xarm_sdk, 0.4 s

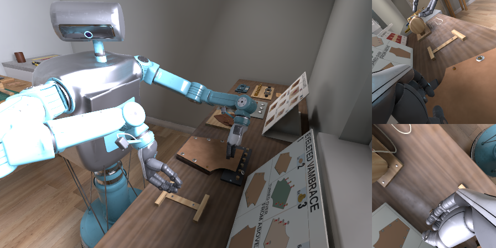R 528 -214 162, 94 0 -34, -34 0 -94, 12, tips 15 34 124, 21 60 125, 4 61 125. L 597 117 52, -12 -2 -99, -14 99 0, 12, tips 18 -28 106, 17 -66 108, 7 -43 74. Base. Camera 717 -557 569, -37 79 -49, 90 43 1
right.set_servo_cartesian([527.6, -214.5, 161.9, -110.0, -0.1, -89.8])
right.set_gripper_position(103)
right.move_thumb(15.1, 33.8, 124.2)
right.move_index(21.2, 60.3, 125.2)
right.move_middle(3.5, 60.6, 125.4)
left.set_servo_cartesian([596.8, 117.4, 51.6, 179.9, -7.0, -171.7])
left.set_gripper_position(102)
left.move_thumb(17.7, -28.0, 106.3)
left.move_index(17.4, -65.8, 107.7)
left.move_middle(6.6, -43.2, 73.8)
base.move(0.0, 0.0, 0.0)

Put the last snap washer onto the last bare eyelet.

right.set_servo_cartesian([527.5, -214.4, 161.9, -110.0, -0.1, -89.8])
right.set_gripper_position(104)
right.move_thumb(15.2, 33.3, 123.7)
right.move_index(21.2, 60.3, 125.0)
right.move_middle(3.6, 60.5, 125.4)
left.set_servo_cartesian([601.5, 119.9, 51.4, 179.9, -7.0, -174.2])
left.set_gripper_position(104)
left.move_thumb(17.7, -28.6, 106.9)
left.move_index(17.2, -65.8, 107.8)
left.move_middle(6.6, -43.2, 73.5)
base.move(-0.1, 0.0, 0.0)
